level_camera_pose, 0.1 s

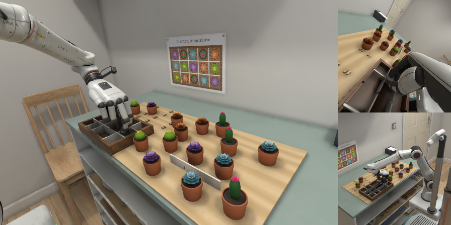R -213 313 650, 6 100 -6, 73 -8 -68, 10, tips 21 51 177, 33 83 178, 9 82 178, -14 59 82, -31 58 74. Base. Camera 375, -4 39 92, 99 10 0
R447578412506600494573492432010t500500500i500500500m500500500r500500500l500500500 B500500500

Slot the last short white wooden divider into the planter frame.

R450570410505600494567492426013t500499500i500501500m500502500r500498507l501499506
